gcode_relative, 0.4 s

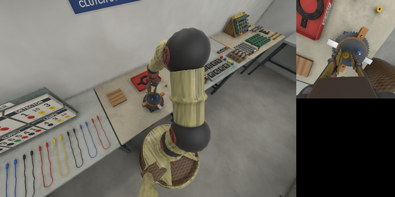R 447 -165 149, 0 1 -100, -87 -49 0, 30. Camera 34 152 880, 44 -29 -85, -55 -83 0

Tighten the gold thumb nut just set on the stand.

G91 G1 X-0.1 Y0.0 Z-0.5 A0.0 B0.0 C47.0 S29.9
